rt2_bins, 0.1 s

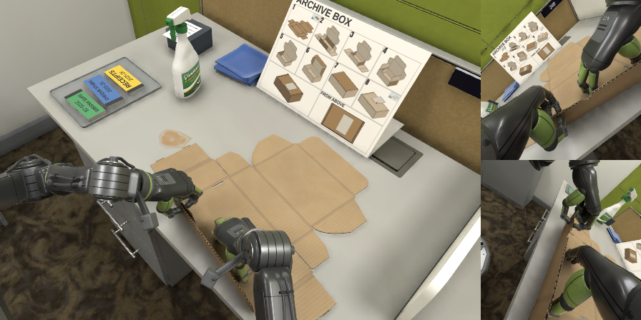R 468 -46 15, 2 2 -100, 21 98 2, 96, tips 15 -12 123, 21 106 124, 3 109 125, -13 107 122, -28 104 102. L 458 95 50, 10 -1 -100, -99 12 -10, 0, tips 17 -37 105, 19 -58 105, 7 -45 63, -10 -42 56, -22 -41 51. Base. Camera 218 -336 781, 45 47 -76, 73 -69 1

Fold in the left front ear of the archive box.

0 126 128 128 128 128 128 18 128 128 128 128 128 128 128 128 128 128 128 128 128 128 128 126 129 128 128 128 128 255 128 128 128 128 128 128 128 128 128 128 128 128 128 128 128 131 128 128
